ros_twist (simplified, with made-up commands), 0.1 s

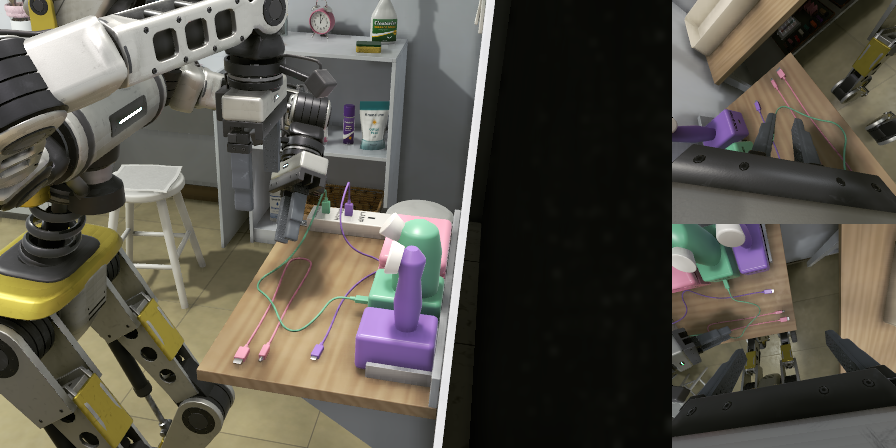R 365 -174 1106, 0 0 -100, 0 -100 0, 110. L 356 -5 943, -3 -67 -74, -61 60 -52, 24. Base. Camera 590 -914 1438, -15 88 -45, 98 18 2

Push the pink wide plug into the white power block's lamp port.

right_twist: {linear: {x: 0.000, y: 0.000, z: 0.000}, angular: {x: 0.00, y: 0.00, z: 0.00}}
right_gripper: {position: 0.110}
left_twist: {linear: {x: -0.040, y: -0.202, z: -0.071}, angular: {x: 0.03, y: 1.03, z: 1.15}}
left_gripper: {position: 0.024}
cmd_vel: {linear: {x: 0.000, y: 0.000}, angular: {z: 0.00}}
